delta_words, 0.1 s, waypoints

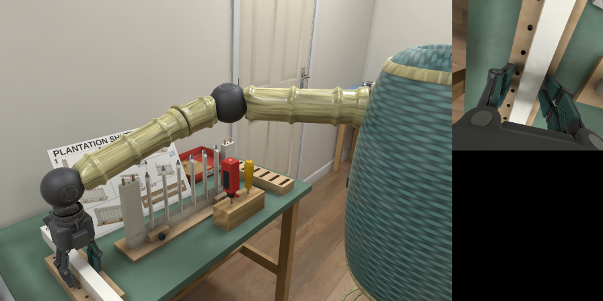R -356 568 592, -1 100 0, 67 1 74, 56. Base. Camera 623, 0 39 92, 100 0 0

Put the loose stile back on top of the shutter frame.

R up 1 cw 1 close 40 B500500500
